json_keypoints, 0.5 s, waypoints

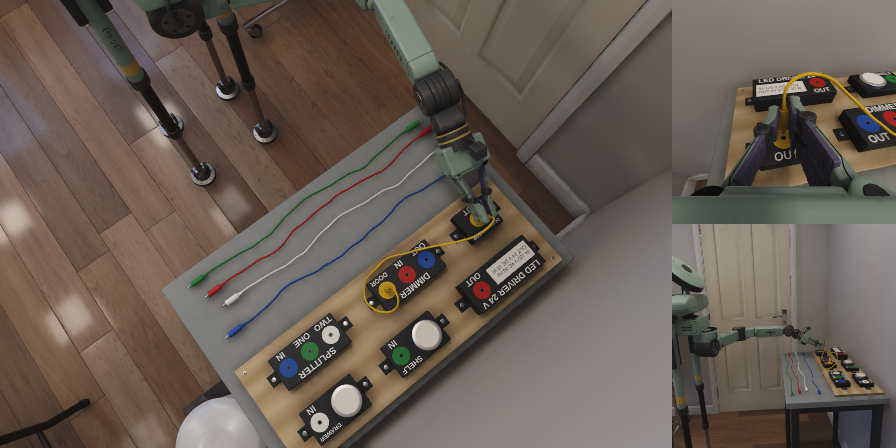R 936 242 86, 90 -16 -41, -17 -99 0, 11. Base. Camera 983 -157 1011, -21 16 -96, 60 80 0
{"arm": {"points": [828.0, 260.5, 135.5, 938.5, 257.0, 86.3, 933.3, 226.6, 86.4]}, "base": [0.0, 0.0, 0.000]}

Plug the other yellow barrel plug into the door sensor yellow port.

{"arm": {"points": [827.9, 260.1, 118.3, 937.5, 251.3, 69.2, 934.1, 231.6, 69.2]}, "base": [0.0, -0.1, 0.000]}
